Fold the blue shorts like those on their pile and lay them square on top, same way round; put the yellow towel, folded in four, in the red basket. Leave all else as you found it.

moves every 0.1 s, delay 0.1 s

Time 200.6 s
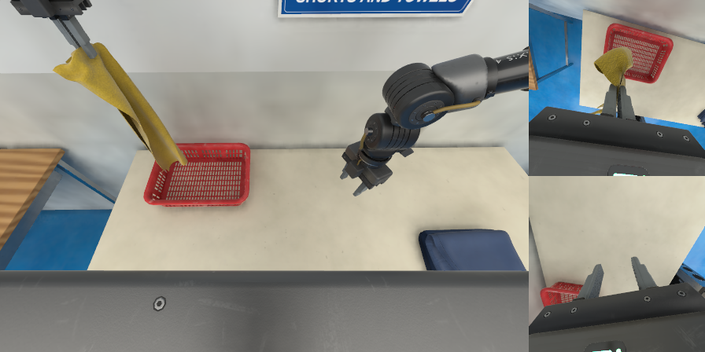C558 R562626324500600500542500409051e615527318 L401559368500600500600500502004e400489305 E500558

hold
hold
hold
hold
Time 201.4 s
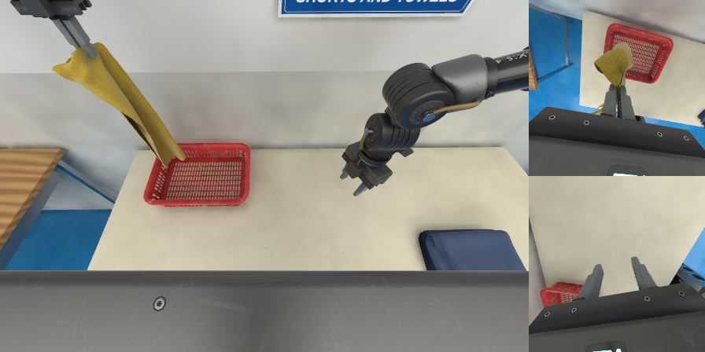C558 R562626324500600500542500409051e615527318 L401559368500600500600500502004e400489305 E500558

hold
hold
hold
hold
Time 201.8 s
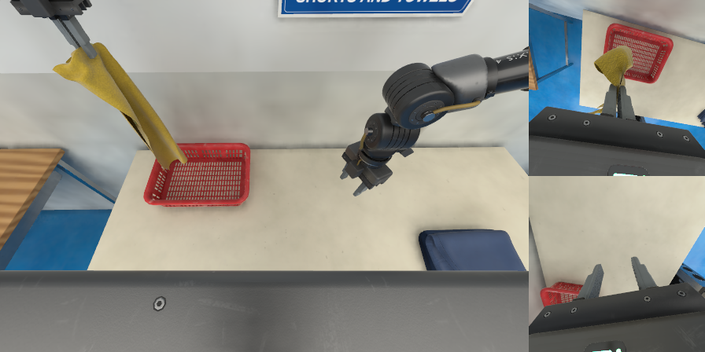C558 R562626324500600500542500409051e615527318 L401559368500600500600500502004e400489305 E500558

hold
hold
hold
hold
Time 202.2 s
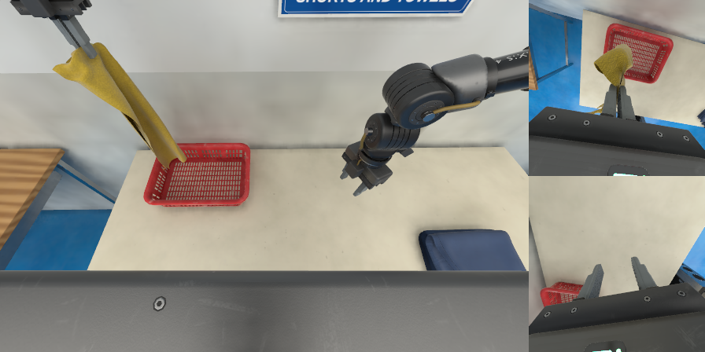C558 R562626324500600500542500409051e615527318 L401559368500600500600500502004e400489305 E500558

hold
hold
hold
L508500499
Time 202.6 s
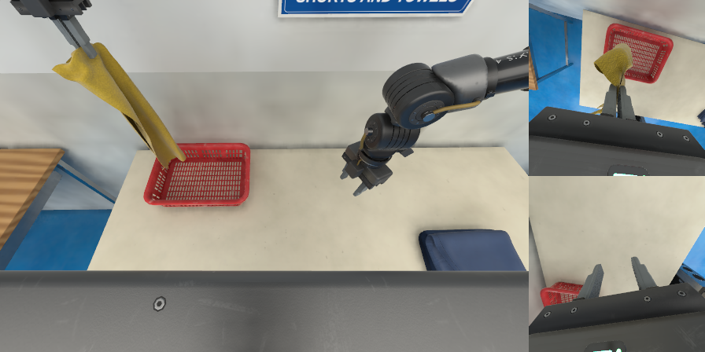C558 R562626324500600500542500409051e615527318 L401559368500600500600500502004e400489305 E500558

L517500499
L526500499
L532499500
L536499500
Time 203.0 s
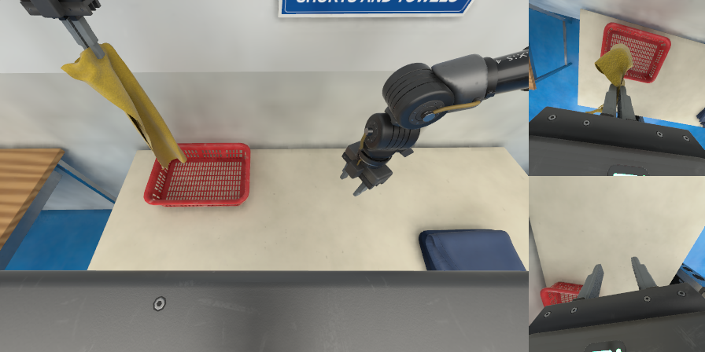C558 R562626324500600500542500409051e615527318 L409559368499600500600501502004e403488305 E500558

L537500500
L536500499
L536500499e516495501
L536500499500500499500e518493501
